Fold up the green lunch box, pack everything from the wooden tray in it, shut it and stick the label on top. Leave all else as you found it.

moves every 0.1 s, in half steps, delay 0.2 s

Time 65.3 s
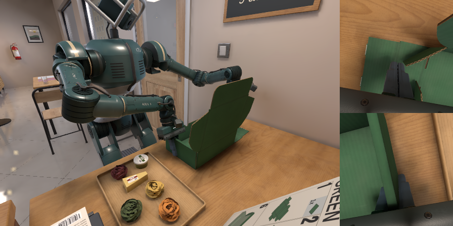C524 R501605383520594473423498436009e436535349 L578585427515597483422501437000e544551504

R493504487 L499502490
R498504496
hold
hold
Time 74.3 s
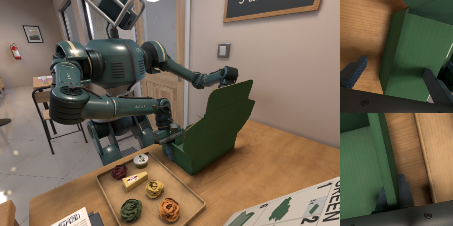C524 R498606378520594473422499437009e431534346 L551584416481594471427467441099e542555500

L485538489491496491500
L485538489491496491489
L491538493493496485500
L496540498500496476494
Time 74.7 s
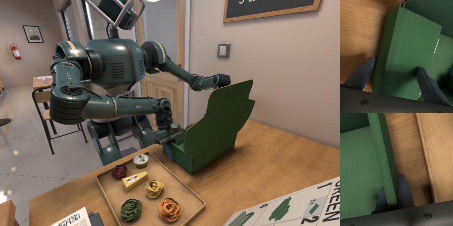C524 R498606378520594473422499437009e431534346 L548591413487593464427467441073e540559503

L502538502509498467500
L507534507515498461489
L511528509515498461500
L513524509515500465491
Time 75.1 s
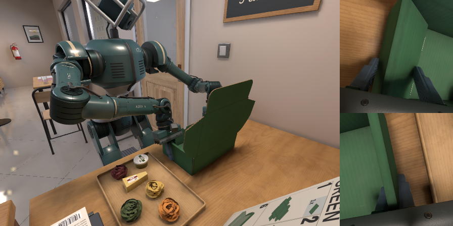C524 R498606378520594473422499437009e431534346 L547599412503593464424479439062e537562505

L515518511515500469500
L517510513516500475489
L519502516513500483500
L519498516509500489490
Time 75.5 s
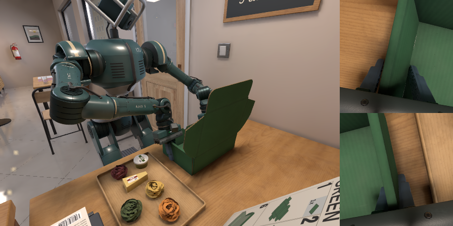C524 R498606378520594473422499437009e431534346 L549604414527593474422506438045e537563502

L517498513505498492490
L511500509504498496490
L508502505502500498490
L504502502502500498490
